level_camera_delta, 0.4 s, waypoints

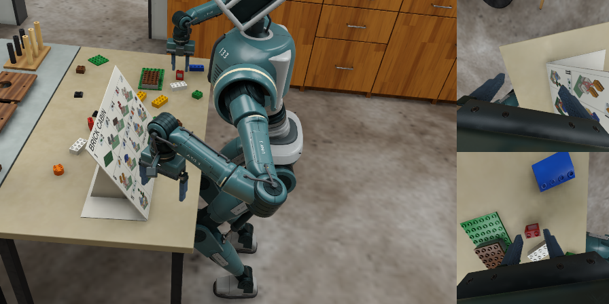R -107 986 1688, 0 100 -1, 100 0 -4, 43. L -92 903 897, 1 100 0, -90 1 44, 110. Base. Camera 1802, 6 64 76, 100 -10 0

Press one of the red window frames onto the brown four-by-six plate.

R500529499500501500498 L500500500 B500500500
